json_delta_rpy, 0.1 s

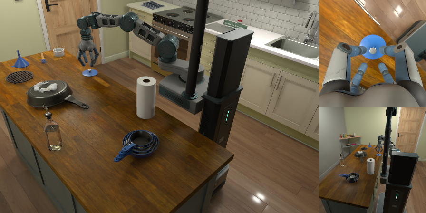R 667 328 84, 0 0 -100, -100 7 0, 53, tips 0 -36 157, 36 0 157, 0 36 157, -36 0 157. Base. Camera -744 1127 818, 56 -61 -56, -71 -71 5

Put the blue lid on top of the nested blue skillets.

{"arm": {"position": {"x": -0.1, "y": 0.1, "z": -6.2}}}
